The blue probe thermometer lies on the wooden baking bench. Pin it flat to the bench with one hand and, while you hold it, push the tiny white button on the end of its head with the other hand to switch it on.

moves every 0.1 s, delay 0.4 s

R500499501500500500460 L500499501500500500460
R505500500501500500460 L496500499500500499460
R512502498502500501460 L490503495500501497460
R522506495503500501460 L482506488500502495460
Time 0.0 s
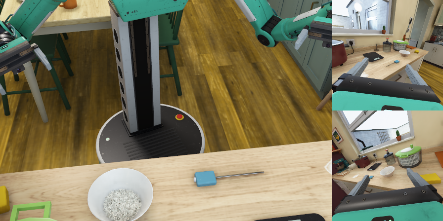C543 R415630416560508421421517441110e356671536 L598627441444507417418510556110e602678555

R532509492505500502460 L475509483501503493460
R542511490507500503460 L468512478502504491460
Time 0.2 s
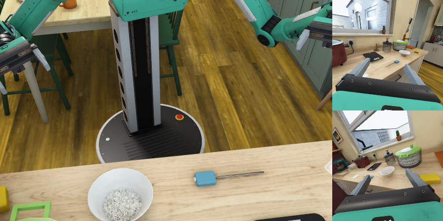C543 R416630416560508421421518442082e356671536 L597627441444508417418510556080e602678555

R548513488508501503477 L463514475502504490500e494498477
R551515487508501503500 L460516473501505489500e492498474
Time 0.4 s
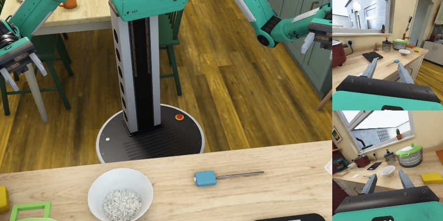C543 R420631414560510421421518442042e356672532 L594628438443510418419513557040e601678554

R551516487508500503500 L460516473501505488500e492497473
R552517487509500503500 L461517474502505488500
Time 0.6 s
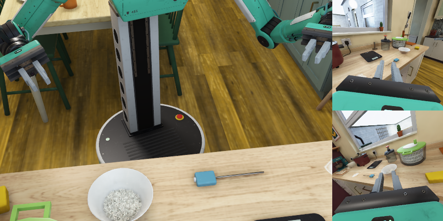C543 R429634412560516421420519443002e358674524 L587631433442515420422518560000e601678550

R552518486509500503500 L461517474502505489500
R551519485509500504500 L462519474501504489500
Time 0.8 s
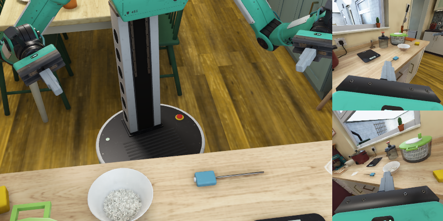C543 R440637409559522422419521445000e363678514 L579634427440520422426523563000e599677544

R550520486509500504500 L462519473501504488500
R550521485509500503500 L463520474502505488500e485494470
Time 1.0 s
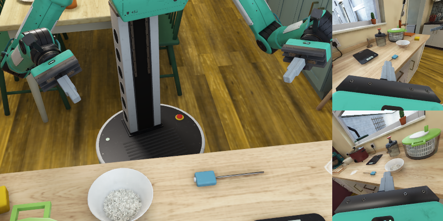C543 R451641406558528424419522446000e370682503 L570638421440527425430529566000e598676539

R549522485509500503500 L463521474502505489500
R548524484509500503500 L463523474501504489500
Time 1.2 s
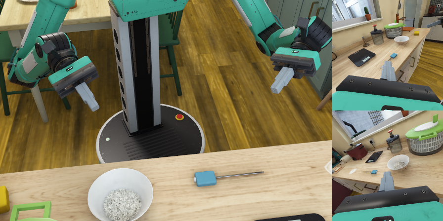C543 R463645402557534425418523448000e379685493 L562642415440532427435533568000e596675533

R546526483509500503500 L465524474501504489500
R541527484508500503500 L469524477501504489500
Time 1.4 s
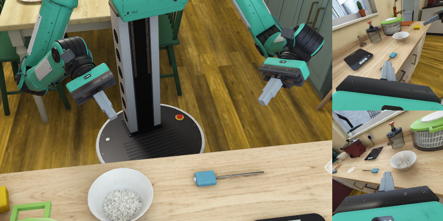C543 R473650399556540428417524450000e388687486 L554647409440539430441538571000e593674527

R535526485507500503500 L474524480501504490500
R526524487506500502500 L480521484501503492500e485495482
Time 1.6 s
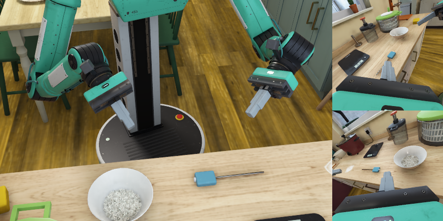C543 R484655395555547430416526451000e398688480 L546652402441544432447542573000e589673521

R518521490504500501500 L485518487501503494500e486497486
R512516493503500501500 L490514492501502495500
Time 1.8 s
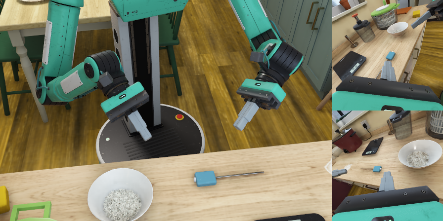C543 R493661391553552433416527453000e407688476 L539658397443550434453545576000e586671515

R507511495502500501500 L494510495500501497500
R504506497 L497505498
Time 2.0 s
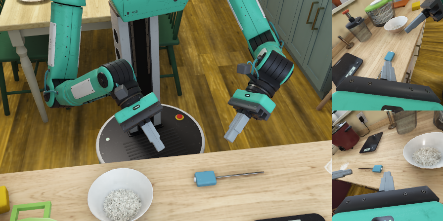C543 R499666388552556436415527454000e412688474 L535663393445554436457547577000e583670512

R501502500501500500500 L499501500500500499500
hold
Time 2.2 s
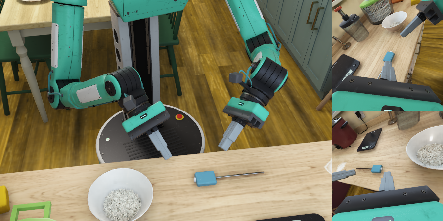C543 R502670387552558437415528455000e415688474 L532666391446556438461548578000e581669510

hold
hold
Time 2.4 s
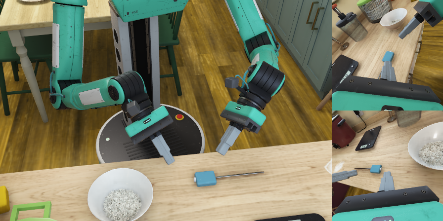C543 R503672386552559438415527455000e415688473 L531668390446557438461549578000e580669509

hold
hold
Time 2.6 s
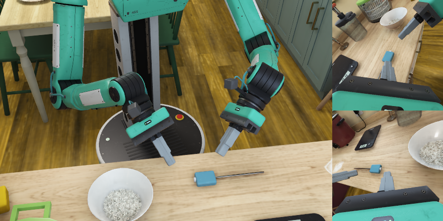C543 R503672386552559438415528456000e416688473 L531668390446557438462549578000e581669509

R500498502 L500498502
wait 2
R501499500 L499499499
R504501497 L491501489
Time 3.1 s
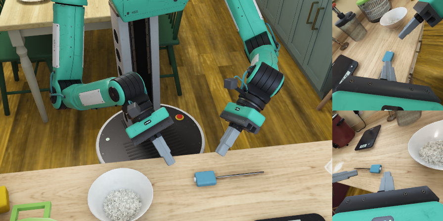C543 R503672386552559438415528456000e415688473 L531668390446557438462549578000e581669509

R508503493 L482504478
R511506489 L479512474500501500500
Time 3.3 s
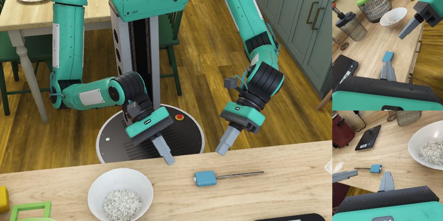C543 R503672386552559438415528456000e415688473 L531668390446557438462549578000e581669509

R512508487 L481517478
R512509488 L489516488
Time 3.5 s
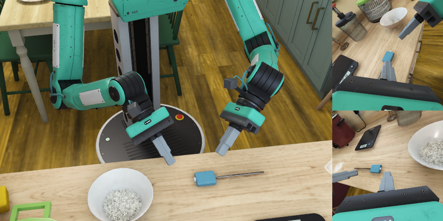C543 R504672385552559438415528456000e416688473 L530668388446557438462549578000e579668507

R511508490 L497512498
R509507493 L501509502
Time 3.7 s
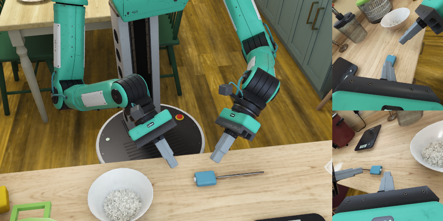C543 R506674383552559438415528456000e418688472 L525670382446557439462549579000e575666503

R508506495 L501510502
R507505497 L501513502501500500500
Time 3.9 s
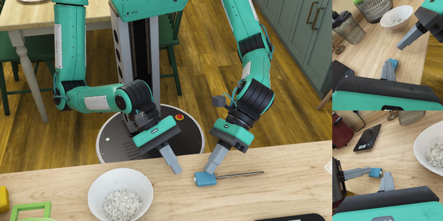C543 R509676380552559438415528455000e420687470 L522674378446557439463549579000e572665501

R506503499 L501515502
hold
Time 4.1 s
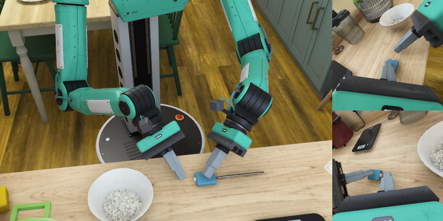C543 R511677378552559438415528455000e422687470 L522675378445556438462550578000e572666501

hold
R500500499
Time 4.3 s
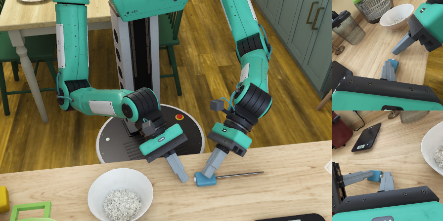C543 R512679377552559438415528455000e423687469 L522675378445555437462550578000e572666501

hold
hold
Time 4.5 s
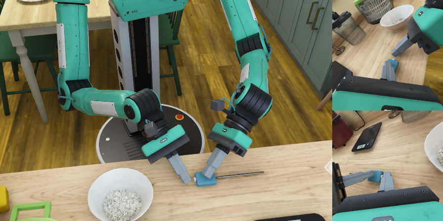C543 R513679377552559438415528455000e424687470 L522675378445554437461550577000e572666501

hold
hold
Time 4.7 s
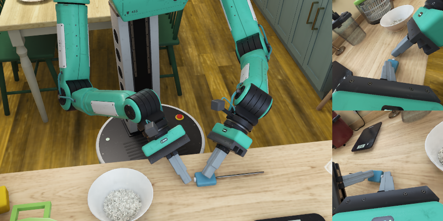C543 R513679377552559438415528455000e424687469 L522675378445554437461550577000e572666501

R500500499
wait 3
R503499499
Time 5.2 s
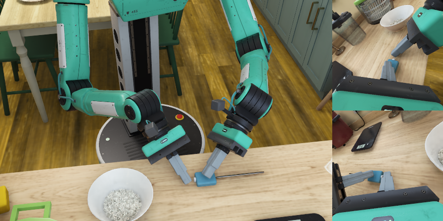C543 R513679377552559438415528455000e424687469 L522675378445554437461550577000e572666501

R505499499e501497495
R507499500e498495493
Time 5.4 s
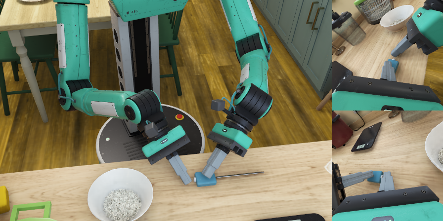C543 R513679377552559438415528455000e424687469 L522675378444554437461550577000e572666501

R506500500e497495492 L500515502
R507500501e498495492 L499515502
R507500501500499500500e498496493 L498515502
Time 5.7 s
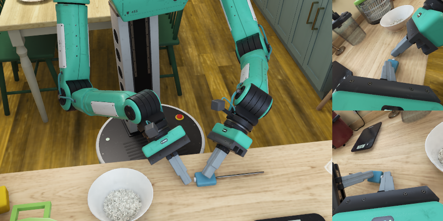C543 R514679377552559438415528455000e424686469 L522675378445554437461550577000e572666501

R508500501e499496494 L497515502
R509500501e501497495 L496515502
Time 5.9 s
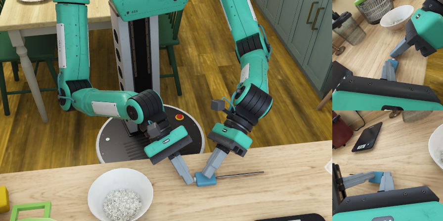C543 R515679377552559438415528455000e423685467 L522675378445554437461550577000e571666501

Re502498497
hold
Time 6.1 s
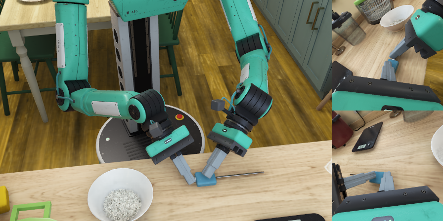C543 R516679377551559438415527456000e422684466 L522675378445554437461551577000e572666501

hold
R502499501 L498515502
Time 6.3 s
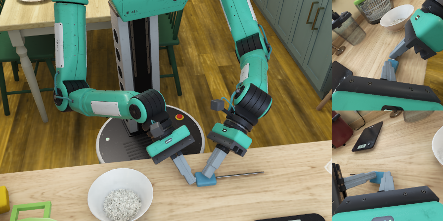C543 R516679377551560438414527456000e422684465 L522675378445555437462551577000e572666501

R496498502 L500514502
R491493507 L501506502e496500498
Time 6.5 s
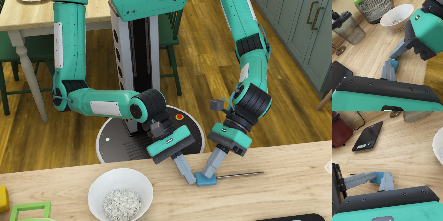C543 R516679377551560438414526456000e421683464 L522675378445555437462551577000e572666501

R487485513 L502495502
R485477519 L505478503
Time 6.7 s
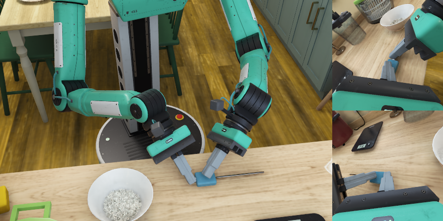C543 R516679377551560438414526456000e421683464 L522675378445555437462551577000e572666501

R485470523 L510460506
R486466522 L518456511
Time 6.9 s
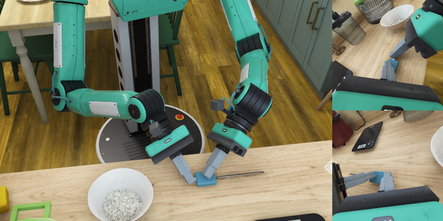C543 R514678378552559438415527455000e419684465 L522675378445555437462550578000e571667501

R488466519500500500540 L524460514500500500540
R491470513500500500540 L527468515500500500540e518492503
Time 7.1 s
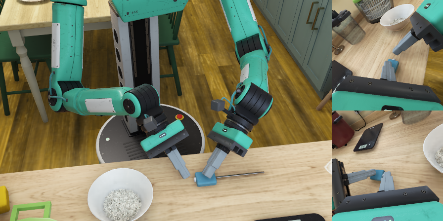C543 R511674381552559439415528455000e416684466 L523672378445557438462549579000e572665500

R493475508500500500540 L527475514500500500540e516495505
R495481504500500500540 L522483512500500500540e513496505
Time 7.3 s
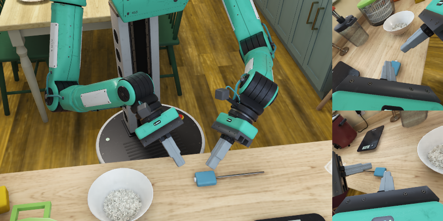C543 R507667386552559438415528455000e414683465 L527662380446557438462549578000e576662500

R496486502500500500540 L515488509500500500540
R498493500500500500540 L508494506500500500540
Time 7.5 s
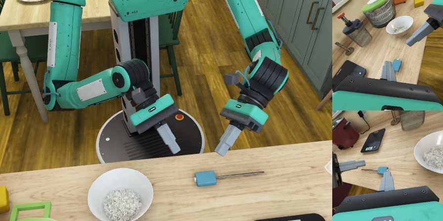C543 R505660389552559438415528455019e413682464 L532655383446557438462549578019e581661501

R499498501500500500530 L502498503500500500530
hold
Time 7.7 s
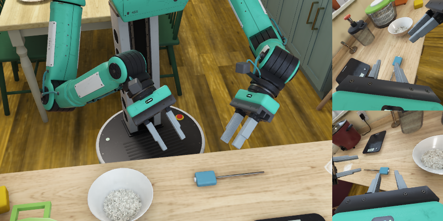C543 R504656389552559438415528455059e413681462 L537651386446557438462549578059e584660502

hold
hold
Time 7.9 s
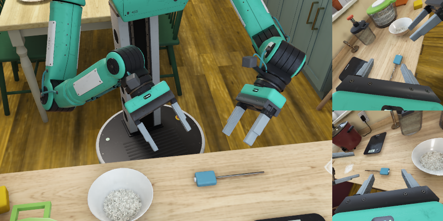C543 R503654389552559438415528455099e413680462 L539650387446557438462549578099e585659503

hold
hold
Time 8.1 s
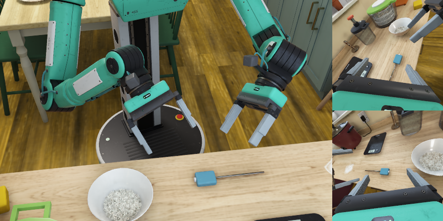C543 R503654389552559438415528455110e413680462 L539650387446557438462549579110e585660503

R501499502
hold
L500499501
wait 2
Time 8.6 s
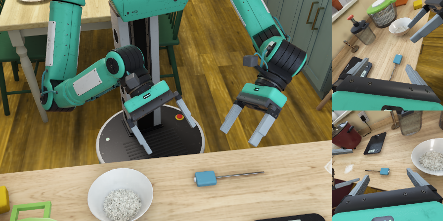C543 R503654390552559438415528455110e413680462 L539650387446557438462549579110e585660503

hold
hold
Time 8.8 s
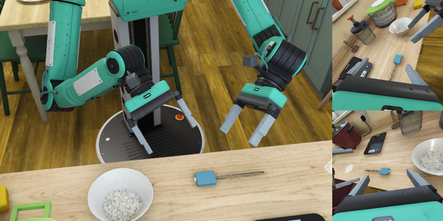C543 R504654390552559438415528455110e413680462 L539650387446557438462549579110e585660503

hold
hold
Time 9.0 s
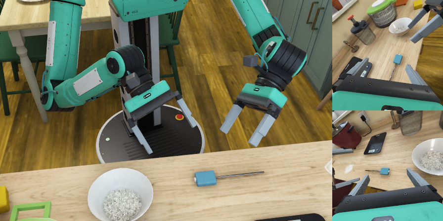C543 R504654390552559438415528455110e413680462 L539650387446557438462549579110e585659503

hold
hold
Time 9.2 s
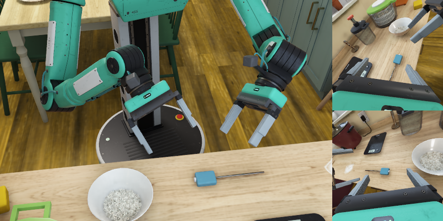C543 R504654390552559438415528455110e413680462 L539650387446557438462549579110e585659503

hold
hold
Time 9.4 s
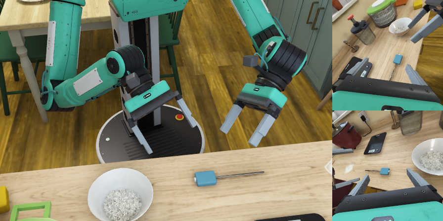C543 R504654390552559438415528455110e413680462 L539650387446557438462549579110e585659503

done
